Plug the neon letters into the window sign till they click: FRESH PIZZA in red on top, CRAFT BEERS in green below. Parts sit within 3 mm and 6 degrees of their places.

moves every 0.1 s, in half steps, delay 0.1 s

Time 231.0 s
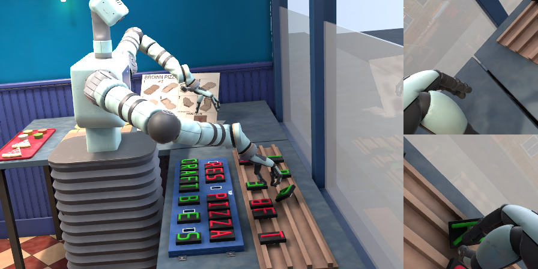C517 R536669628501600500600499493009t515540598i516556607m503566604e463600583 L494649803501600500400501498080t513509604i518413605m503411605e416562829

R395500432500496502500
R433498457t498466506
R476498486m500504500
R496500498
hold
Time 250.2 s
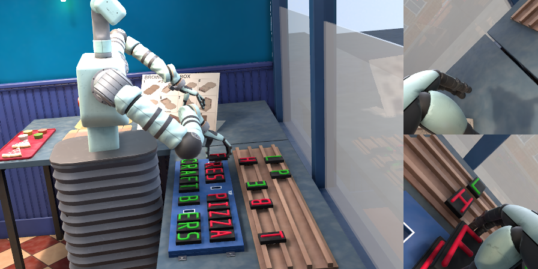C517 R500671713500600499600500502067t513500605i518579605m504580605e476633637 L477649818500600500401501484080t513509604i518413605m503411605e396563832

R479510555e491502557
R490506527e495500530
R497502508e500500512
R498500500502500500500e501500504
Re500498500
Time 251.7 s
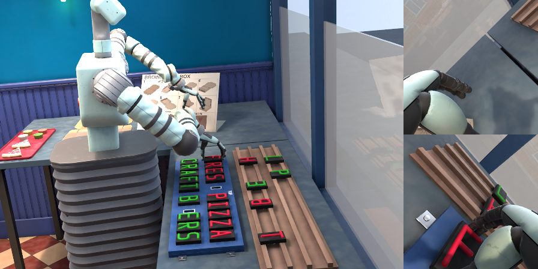C517 R496679727500600500600500500067t513500605i518579605m504580605e473636651 L477649817501600500401501484080t513509604i518413605m503411605e396562832

R498510498
R498514498
R498518498
R498518498
hold
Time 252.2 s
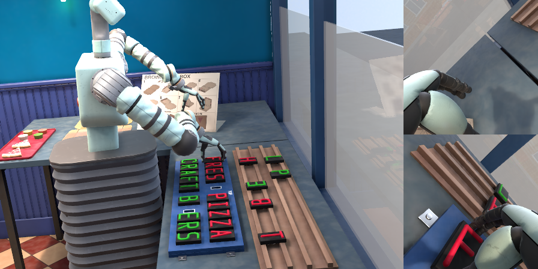C517 R496680727500600500600500500067t512500605i517579605m503580605e473636651 L477649817501600500401501484080t513509604i518413605m503411605e396563832

hold
R498508498500500500500t501523500i500484501m500492500
R498500498t501500500i500500501m500500501e504498501
R498496498t500499500i500501500m500501500
R498492498t500499500i500501500m500501500
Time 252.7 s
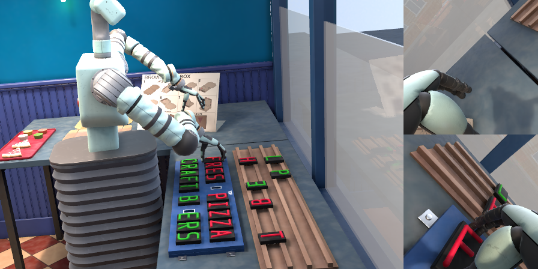C517 R496680727501600500600499500071t512498604i517581605m503582606e474635651 L477649817501600500401501484080t513509604i518413605m503411605e396563832

R496484497t500499501i500502500m500502500
R499474496t500499501i500503500m500503500
R511464494t501495499i500506499m500506500
R528460492
R557468487e530470493
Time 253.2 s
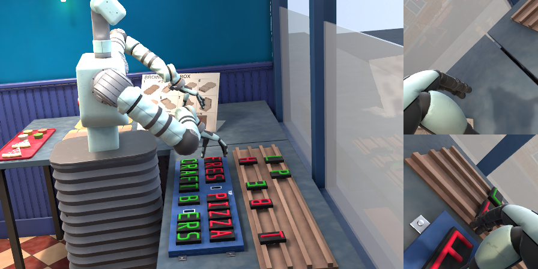C517 R498674726501600500600499500080t512494604i517586605m503586606e474635651 L477649817501600500401501484080t513509604i518413605m503411605e396562832

R582480481t500498499e539458486
R597490479e539456486
R597498477500500500500t500499500e532460489
R587504477e523468494
R572506481
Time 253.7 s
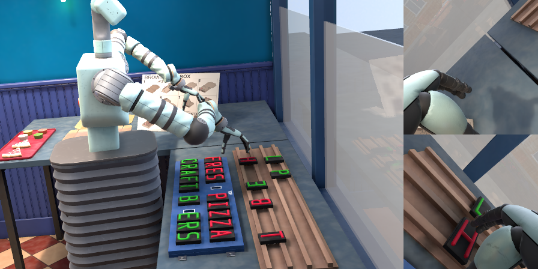C517 R519672722500600500600500500081t513491603i517588604m503588606e483625648 L477649817501600500401501484080t513509604i518413605m503411605e396562832

R547506487
R521506493
R509502497
hold
hold
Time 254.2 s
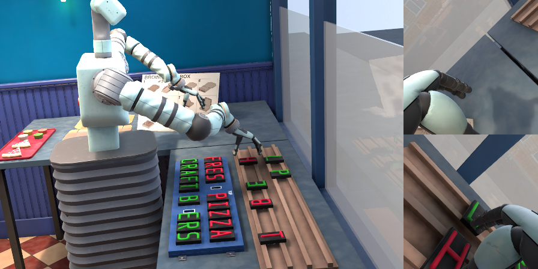C517 R531674720500600500600500500081t513491604i517588604m503588606e485622648 L477649818501600500401501484080t513509604i518413605m503411605e396562832

hold
hold
hold
R497496495
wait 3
R500510498500498500500
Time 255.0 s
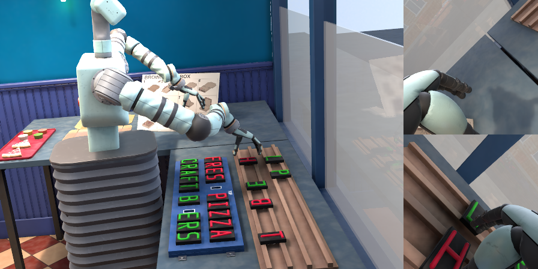C517 R531674719500600500600500500081t513491604i517588604m503588606e485622647 L477649817501600500401501484080t513509604i518413605m503411605e396562832

R500522500
R498524500
R498520498
R498514498
R498508498
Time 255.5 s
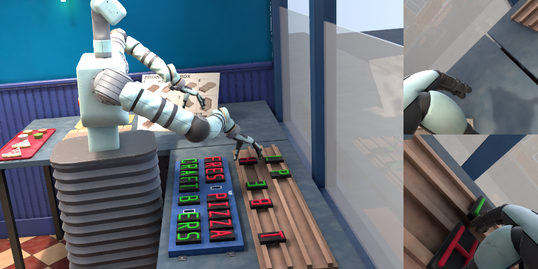C517 R531679719500600500600500501081t513491604i517588604m503588606e484623648 L477649818501600500401501484080t513509604i518413605m503411605e396562832

hold
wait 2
R498498498t500505501i500491501m500495500
R498500500t500511501i500486501m500490500
Rt500512501m500489500
Rt500506500i501500500m500494500
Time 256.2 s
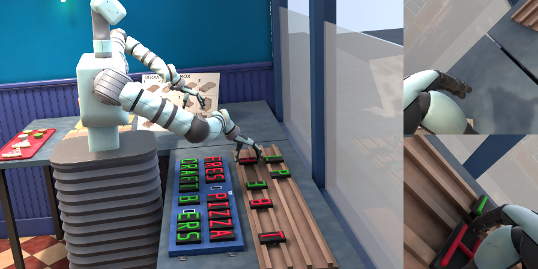C517 R531681720500600500600500501074t513496605i517580605m503583606e484624649 L477649818501600500401501484080t513509604i518413605m503411605e396562832

Rt500515502i500491501m500499500
R498494498t501532500i499479500m500494500
R498482498t502545495i499470498m500488499
R497470495t503543495i499470498m500487499
R490458484t503543493i499468497m501485499e509488479
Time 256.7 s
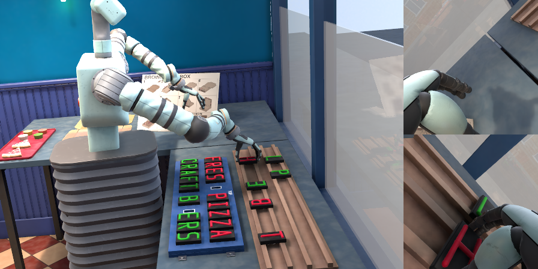C517 R531679720500600500600500501068t512500605i518580605m503581606e484624648 L477649818501600500401501484080t513509604i518413605m503411605e396562832

R481452469e510488461
R465460440
R449474413
R441486399
R438494395500500502500
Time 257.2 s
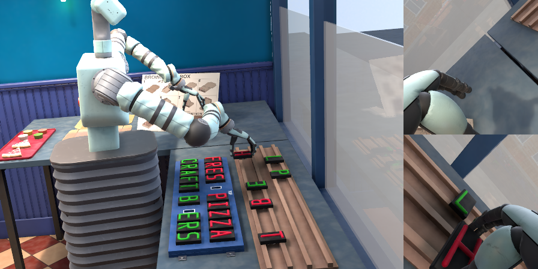C517 R525670710501600500600499501068t512500605i517579605m504580605e484623633 L477649818501600500401501484080t513509604i518413605m503411605e396562832

R438498395e466496395
R437500397e461488399
R437502397e453484399
R439504397e449476403
R444510406
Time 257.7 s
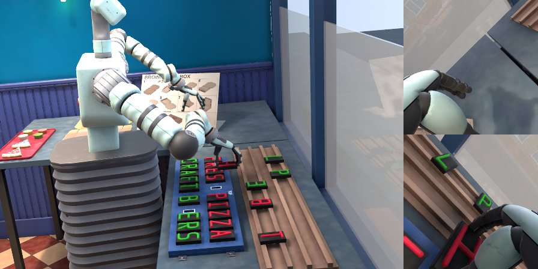C517 R507670680500600501600500501068t512500605i517579605m504580605e473622605 L477649817501600500401501484080t513509604i518413605m503411605e396562832

R451514423
R468512448
R484508473
R494506489
hold
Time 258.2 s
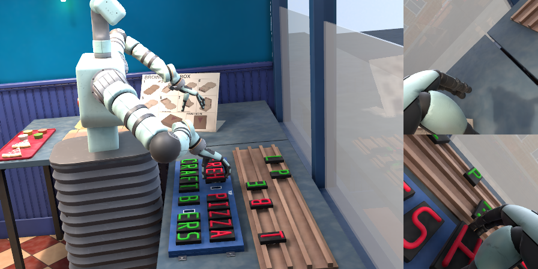C517 R497673663500600500600500501068t512500605i517579605m504580605e462617589 L477649817501600500401501484080t513509604i518413605m503411605e396563832

hold
hold
R498506498
R498516498
R498518498
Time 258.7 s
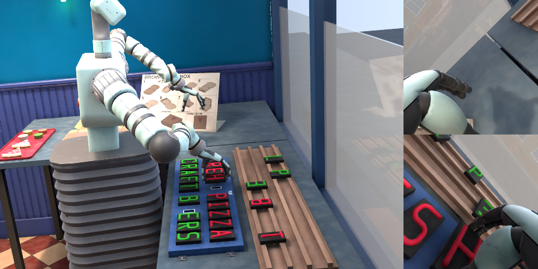C517 R497674662500600500600500501068t512500605i517579605m504580605e462618589 L477649817501600500401501484080t513509604i518413605m503411605e396563832

R500516500
R500514500t504543493m500485499
R498510500
R498510498
R498512498
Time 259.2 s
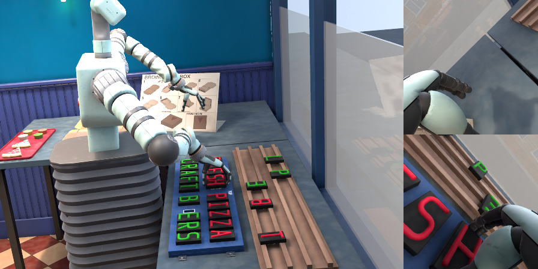C517 R497679662500600500600500501067t513500605i517579605m503580605e461620590 L477649817501600500401501484080t513509604i518413605m503411605e396563832

R498512500
R498514500
R498516498
R496518497t502544493i500469497m501486499
hold
